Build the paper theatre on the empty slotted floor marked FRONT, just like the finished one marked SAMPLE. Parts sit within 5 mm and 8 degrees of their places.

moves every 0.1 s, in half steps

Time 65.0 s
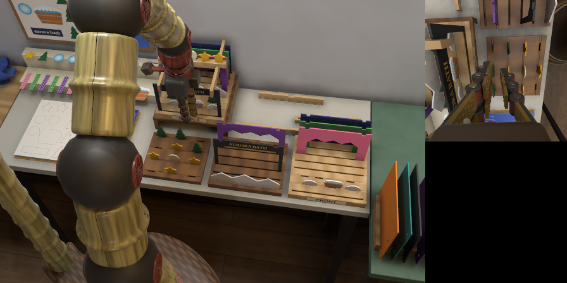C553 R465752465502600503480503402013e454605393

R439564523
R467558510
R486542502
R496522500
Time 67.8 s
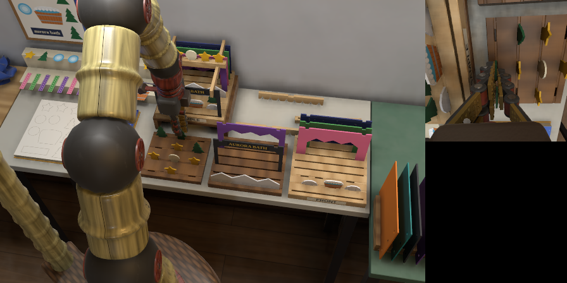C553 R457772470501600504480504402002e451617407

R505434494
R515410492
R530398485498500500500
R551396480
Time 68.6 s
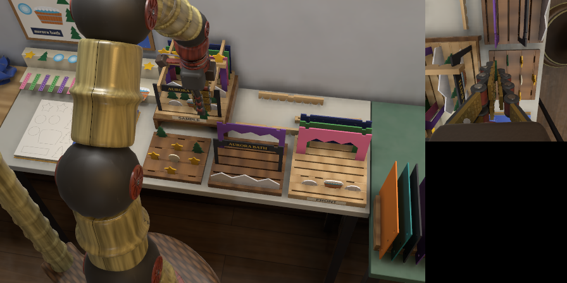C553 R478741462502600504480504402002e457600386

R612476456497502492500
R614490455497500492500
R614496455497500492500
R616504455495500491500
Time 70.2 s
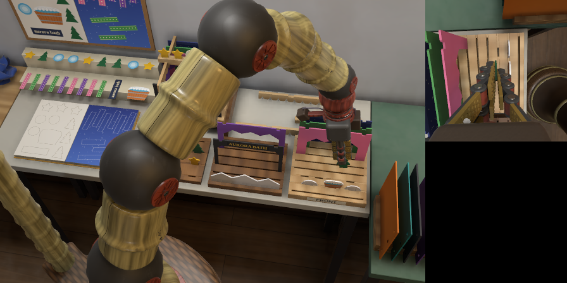C553 R562758430519598497480501402002e496613383

R549562479
R523548489
R509530495
R500514496
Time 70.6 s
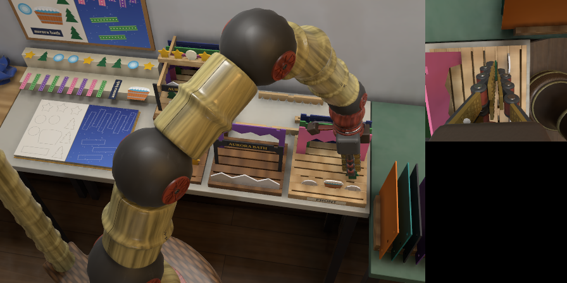C553 R569769427519598497480501402002e503620385

hold
hold
hold
R498504500
R498512500
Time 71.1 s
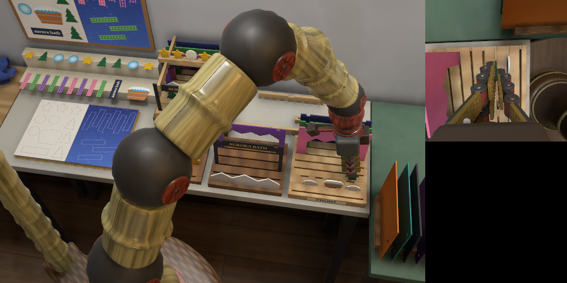C553 R569769427520598497480501402002e504621385

R498514498
R498510498
R496504498
R494500499
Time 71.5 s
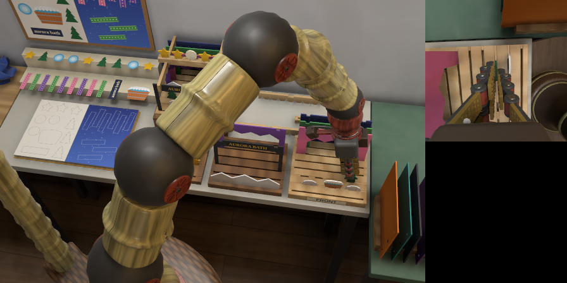C553 R569772427520598497480501402002e504622386

R496498498502500504500
R500498498501500510500
R506500497502500516500
R508502497503500523500
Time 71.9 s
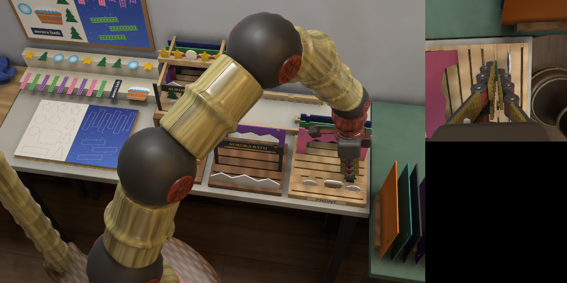C553 R569772427514599497480500402002e507623386

R509504495505500523500
R508504497506500521500
R504508496
R502510498
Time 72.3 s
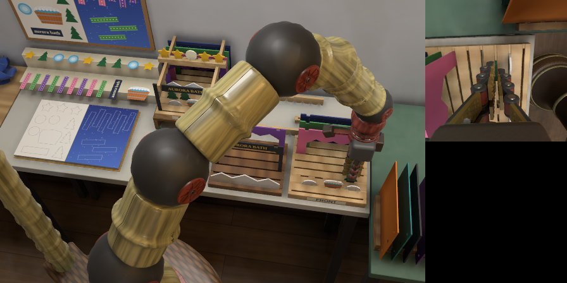C553 R571774427501600500480501402002e513627385

Re519508514
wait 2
R500498498
hold
R500498498500500500510
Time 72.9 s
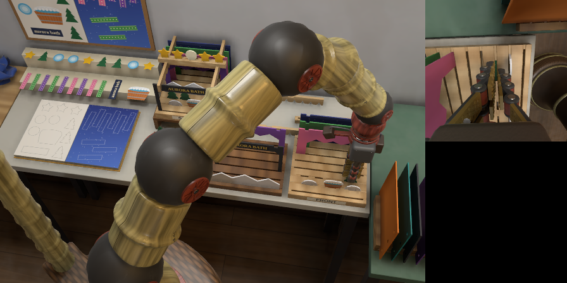C553 R571775427500600501480501402002e514627385

R500498498500500500507
hold
hold
hold
hold
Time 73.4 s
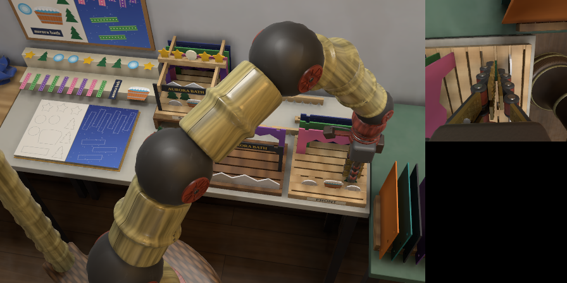C553 R571775427500600501480501402002e514627385

hold
hold
hold
hold
R498484500
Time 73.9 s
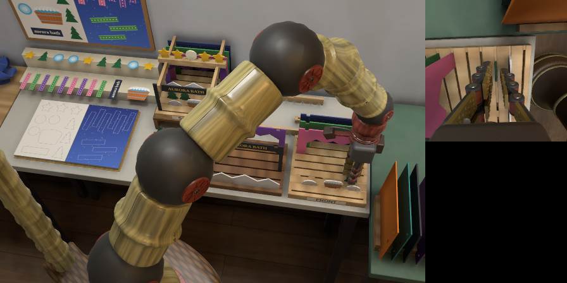C553 R571775427500600500480501402013e514627385

R498464500
R494436501
R482416502
R460408512
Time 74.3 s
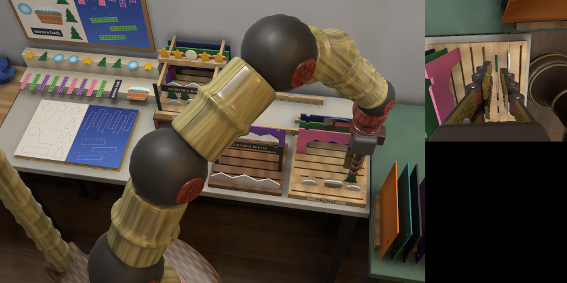C553 R570765427501600501480501402013e509620383

R431418520
R408436530500500498500
R395452534498500496500
R389464536498502496500
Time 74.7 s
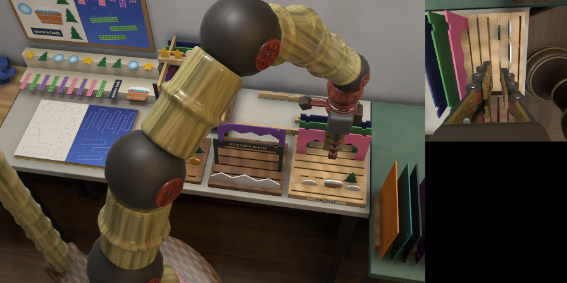C553 R554751433503600501480501402013e495609381

R387472535498502496500
R387478535501500494500
R387482535501500492500
R385486535501500492500
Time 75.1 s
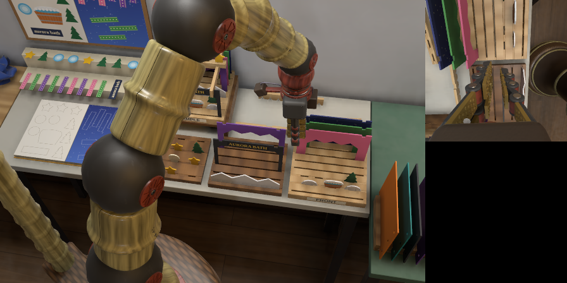C553 R531747441508600500480502402013e480603382

R385490535501500492500
R385492537501500490500
R387494537501500490500e443492522
R385496535501502490500
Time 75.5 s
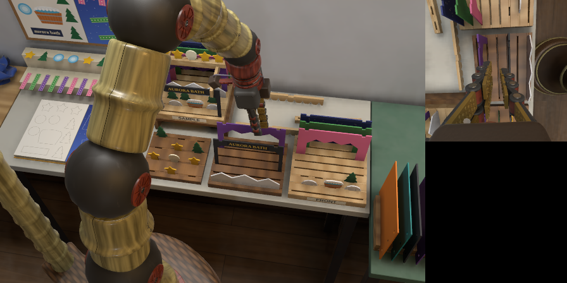C553 R508746449516599500480503402013e467601383

R387496535501502490500
R385500535501500492500
R385502535501500492500
R387504535501500492500
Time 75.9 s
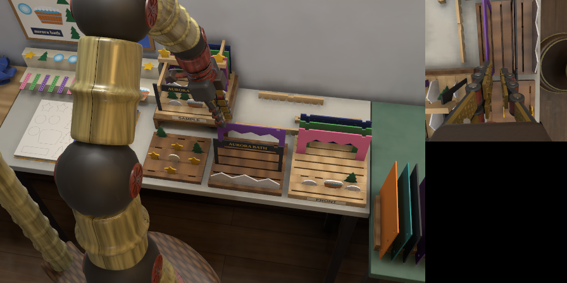C553 R485746457523597500479505402013e456601387

R387508535501500492500
R387510535501500494500
R387516535501500494500
R389524536500500496500
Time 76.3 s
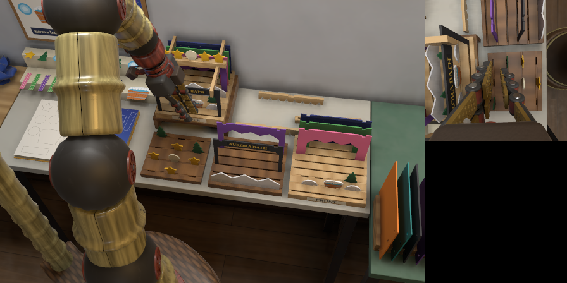C553 R465748464528596500479506402013e444605394

R391534534500500498500
R406544528
R431552520
R458548511502500502500
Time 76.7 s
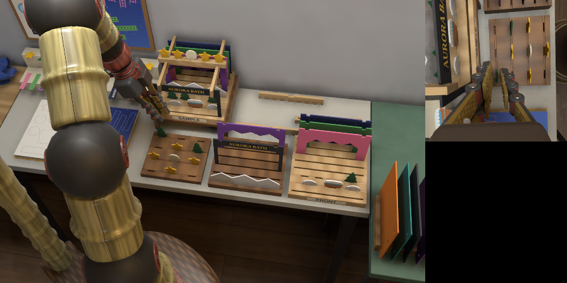C553 R443758471531595499480506402013e434613403

R481536504
R494520497
hold
R502498498
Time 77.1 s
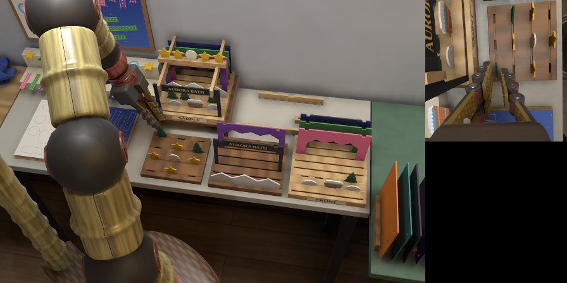C553 R441763472530595500479506402013e432616406

hold
hold
R500506498
R500518498
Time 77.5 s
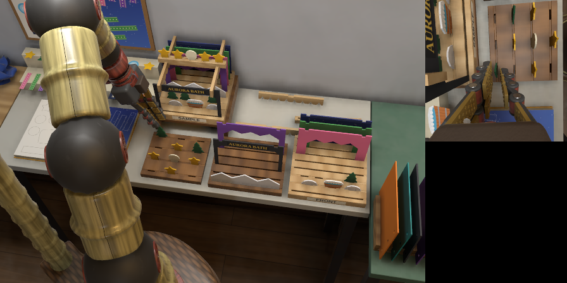C553 R441764472530595500479507402013e432616406

R500536500
R500544502
R500542500
R500530498
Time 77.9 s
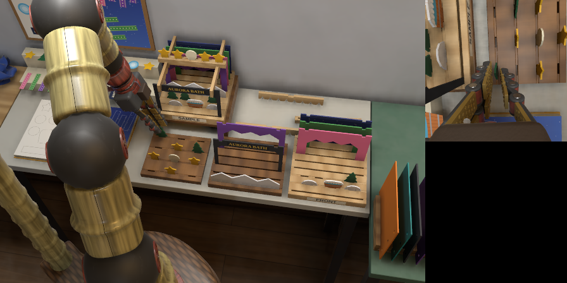C553 R441771473530595500479506402013e431622411

R500518498
R500510496502500500487
R500506498
hold
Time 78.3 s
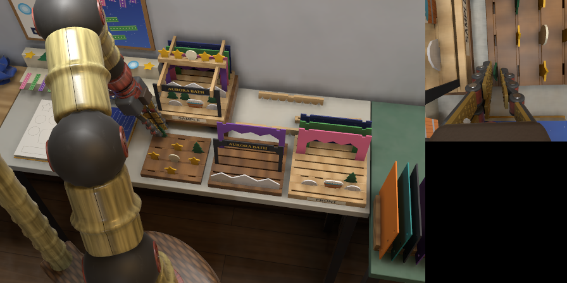C553 R441776473530595500479507402013e431624412

R500500498500500500500
hold
hold
hold
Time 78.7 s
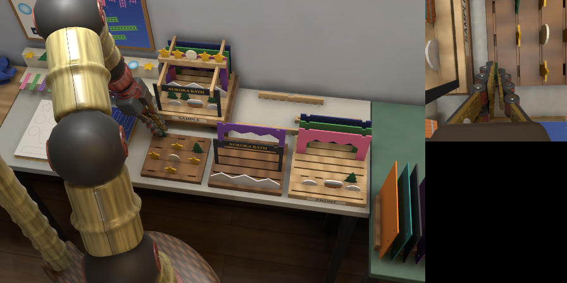C553 R441776473530595500479507402003e431624412

hold
hold
hold
R500482498
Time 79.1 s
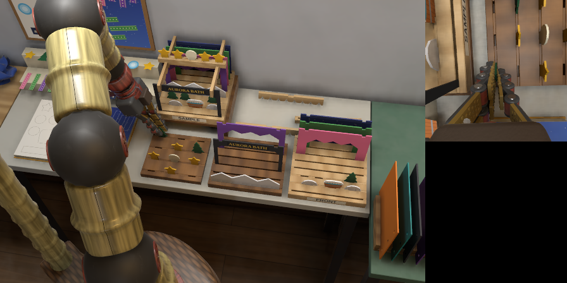C553 R441776473530595500479506402003e431624412

R500468496
R502446496
R507432493
R523412489
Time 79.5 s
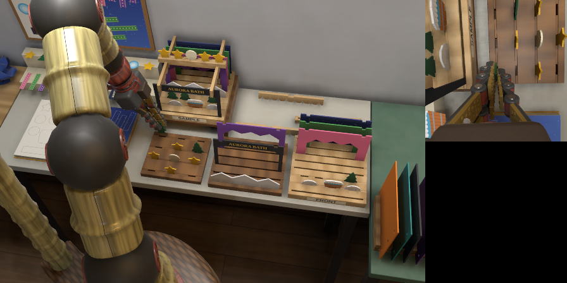C553 R442767473530595501480507402002e432619408

R542402481
R565404473
R584418467498500502500
R597436461
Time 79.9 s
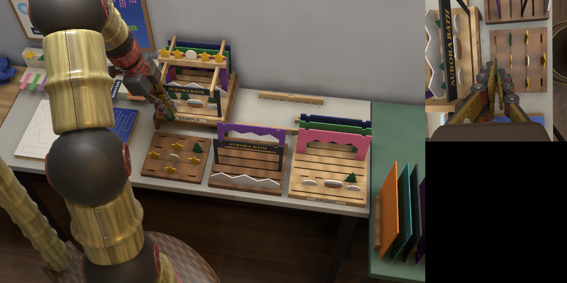C553 R451751469530596501480507402002e440607396

R603448461498500504500
R607460458500500504500
R610468456499500506500
R612474454499500506500
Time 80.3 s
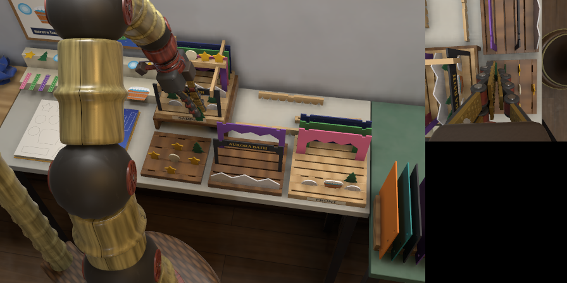C553 R472742461526597501480506402002e450600386

R614478457497500506500
R614486457497500506500
R614490457499500506500
R612494456499500508500
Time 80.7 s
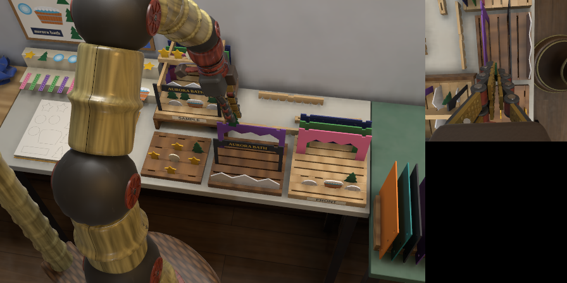C553 R497739452520598500480504402002e460598380

R612496454499500508500
R614502455499500506500
R614508457499500506500
R612516456500498504500
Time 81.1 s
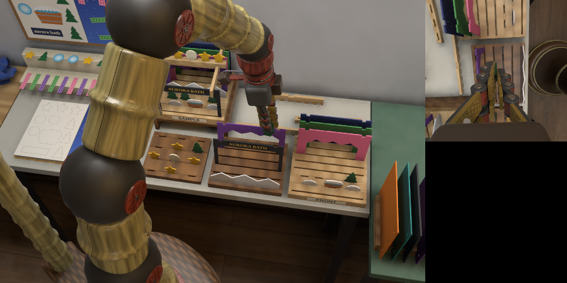C553 R517739444514599500480503402002e471598378

R609526458498498504500
R605540458498500502500
R599554461500500502500
R584572465
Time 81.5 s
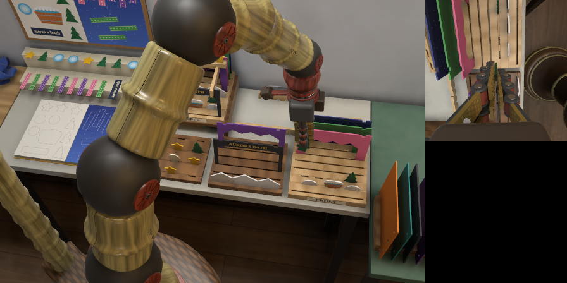C553 R541747435510599499480501402002e485604380

R568586472
R544588481
R523578489500500498500
R509554495
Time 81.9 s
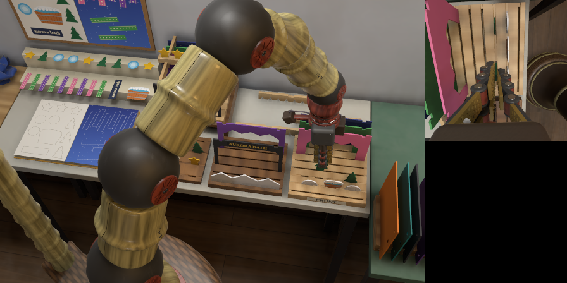C553 R551764431510600499480501402002e496614385

R500532498
R500512500
hold
hold
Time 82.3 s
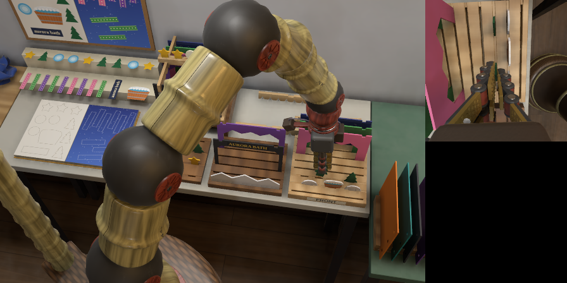C553 R552769431510599499480501402002e498617386

hold
R498504498
R498512498
R498514498
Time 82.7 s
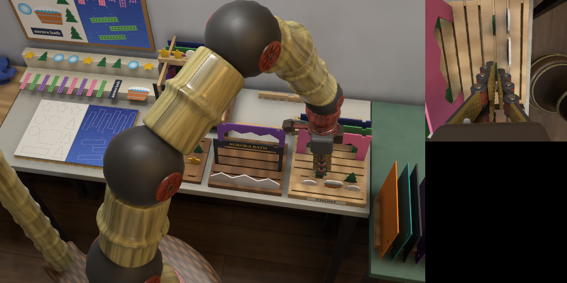C553 R551771431510599499480501402002e498618387

R500510500
R502502498
R502500496
R502498496498500496500
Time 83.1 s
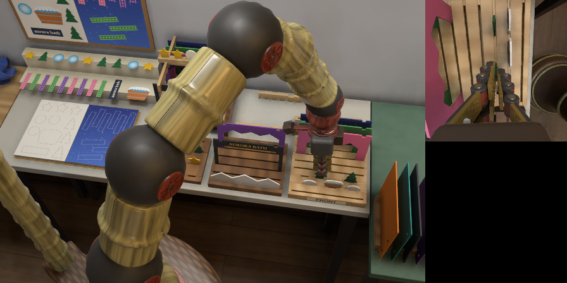C553 R552772431510599499480501402002e499619388

R498498498497500490500
R494500499496500483500
R492502499497500477500
R492504499497500477500
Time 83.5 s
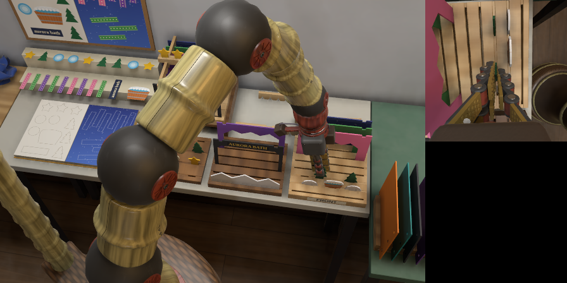C553 R550773431522597496480501402002e495619389

R492506499496500479500
R496510500497500488500
R498512500
R498508498
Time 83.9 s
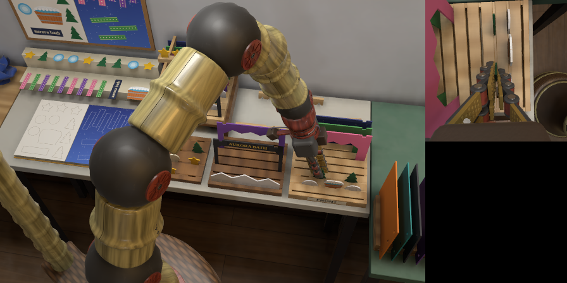C553 R550775431529596494480500402002e492621391

hold
hold
R498498498500500500510
R498498498500500500507
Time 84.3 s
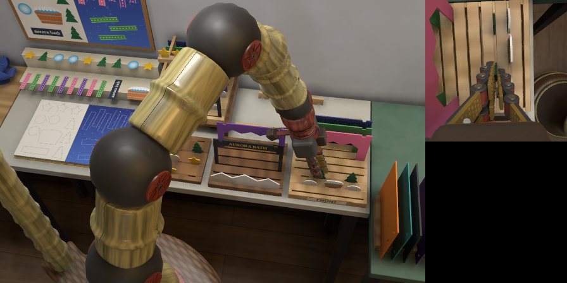C553 R549775431529595494480500402002e492621391

hold
hold
R500498498
hold
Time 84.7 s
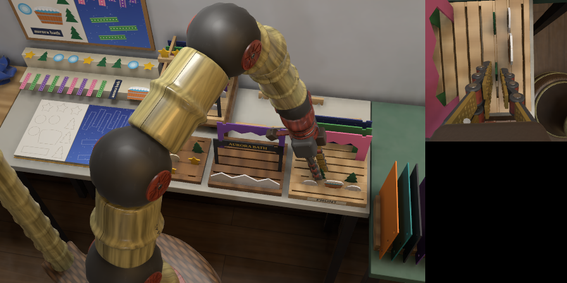C553 R549776432529595494480500402013e492622391

R500492498
R500476496
R498454498
R494424499
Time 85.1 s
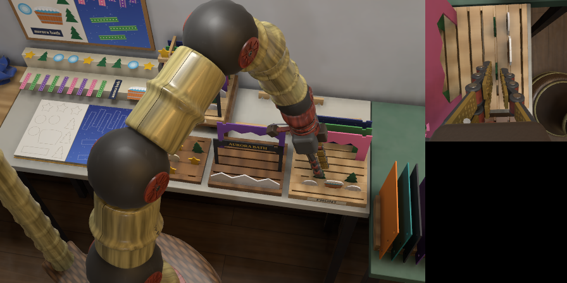C553 R549770432529595495480501402013e490619389

R486404502
R465398508
R442408514500502504500
R421426523501502506500
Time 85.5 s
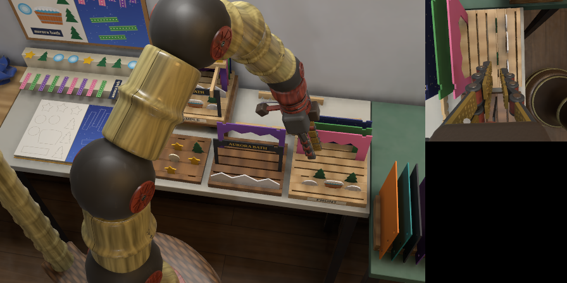C553 R543753433529595495480501402013e481607382

R408444528501500510500
R398462531501500512500
R394474532502500514500
R390484530502500516500
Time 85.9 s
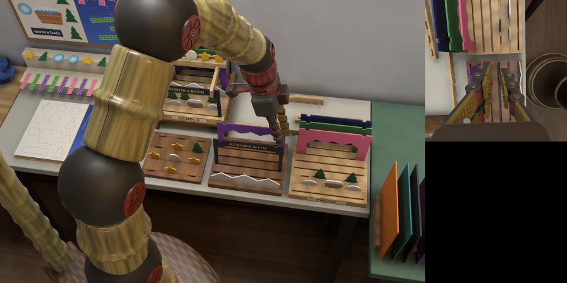C553 R521744441522597497480501402013e471602379

R388490531504500519500
R388494531504500521500
R388498531504500521500
R388500531504500519500
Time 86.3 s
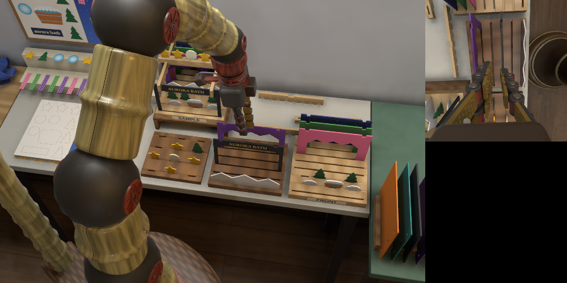C553 R499744448511599499480501402013e465600380

R388504531504500517500
R390512532502502514500
R396526530502502514500
R408552526
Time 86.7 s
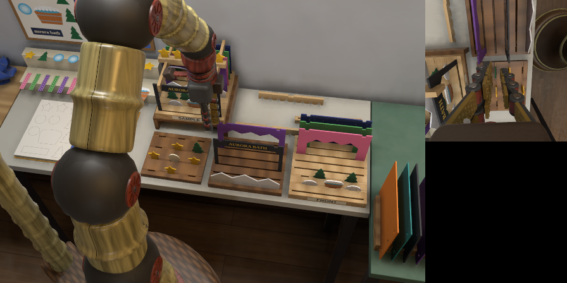C553 R478747455502600500479501402013e459601384

R425572520501500506500
R450576510
R475566505
R490548499
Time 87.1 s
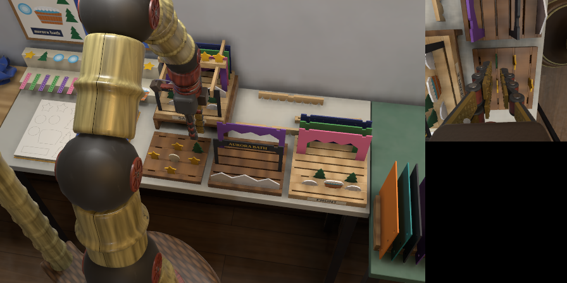C553 R469762458501600500479500402013e457608394

R496530496502500502500
R500510498
R500502496
hold
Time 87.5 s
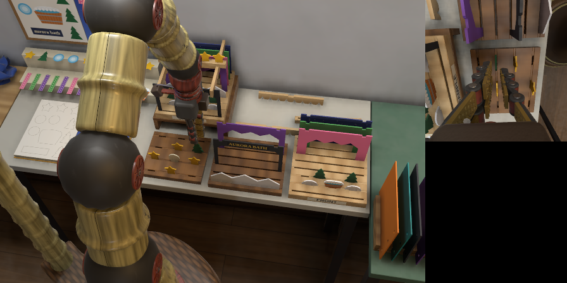C553 R469765458500600501479501402013e457610396

hold
hold
R500506498
R502516498
R502528498
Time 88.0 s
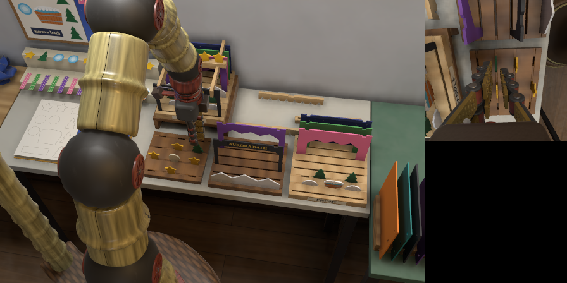C553 R469767458500600501479501402013e457611398

R500532500
R498530498
R498524498
R500518496
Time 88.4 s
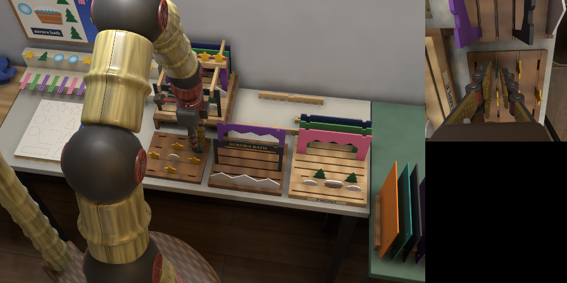C553 R469774458500600500479501402013e458615402

R500512496502500500487
R500506496
R500502498
hold
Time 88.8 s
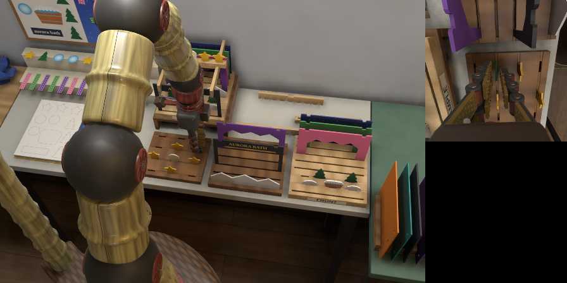C553 R469776458500600501479501402012e458617403

hold
hold
hold
hold
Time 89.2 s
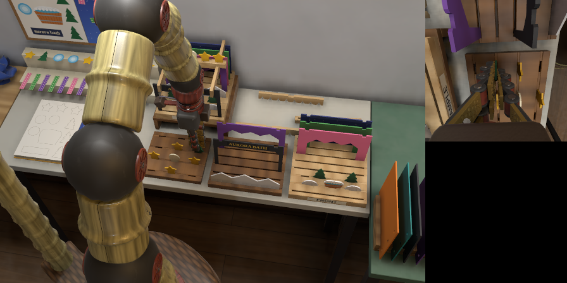C553 R469776458500600501479501402003e458617403

hold
hold
hold
R500484498
